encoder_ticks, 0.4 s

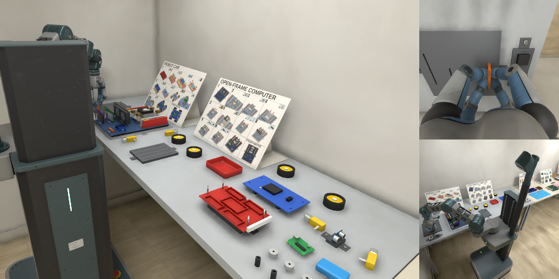R joints -5 51 55 65 0 60 -92, 573 -349 45, 0 0 -100, 70 71 0, 6, tips 0 -12 156, 14 0 157, 0 13 157, -12 0 156. Torso joints 588. Base. Camera -1130 159 558, 73 -56 -39, -59 -80 5
1993,2629,2678,2785,2048,2729,1005,6,0,-12,156,14,0,157,0,13,157,-12,0,156,588,0,0,2048

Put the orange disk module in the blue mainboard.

1992,2636,2618,2800,2048,2773,1000,0,0,17,135,-28,0,121,0,-28,121,28,0,122,589,0,0,2048
